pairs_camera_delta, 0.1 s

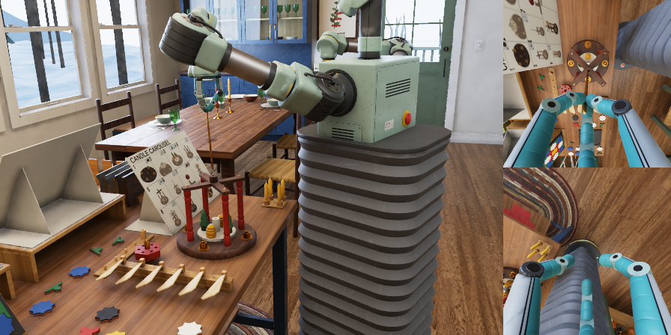R 303 -251 1823, 3 95 30, 96 6 -29, 44, tips 0 -30 146, 26 15 147, -26 15 147. L -132 -180 1356, 4 94 33, 98 -10 17, 0, tips 0 6 146, 10 -5 146, -7 -3 146. Base. Camera 672, -3 -95 -30

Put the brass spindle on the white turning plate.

R: position x=+0 y=+0 z=+0 grip=+1 thumb thumb_x=+0 thumb_y=-1 thumb_z=+0 index index_x=+0 index_y=+0 index_z=-1 middle middle_x=+0 middle_y=+0 middle_z=+0 | L: position x=+6 y=+7 z=+2 rotation rx=-0.1 ry=+0.2 rz=-0.3 grip=-1 thumb thumb_x=+0 thumb_y=-9 thumb_z=-5 index index_x=-13 index_y=+7 index_z=-7 middle middle_x=+14 middle_y=+6 middle_z=-8 | base forward=+0 left=+0 turn_left=+0.0
